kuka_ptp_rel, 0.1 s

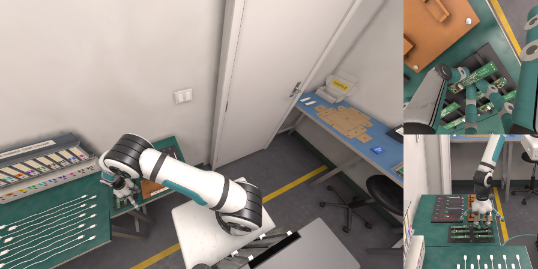R joints -50 61 86 0 33 -39, 433 450 824, 0 0 -100, 2 100 0, 18, tips 0 -17 147, 107 -34 134, 9 14 147, -9 14 147, -107 -34 134. Torso joints 790. Base. Camera 12 160 1731, 58 -26 -77, -40 -92 0

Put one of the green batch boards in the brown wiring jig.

PTP_REL {A1 0.31, A2 -1.97, A3 1.52, A4 0.00, A5 0.45, A6 -0.32}
GRIP(3.0)
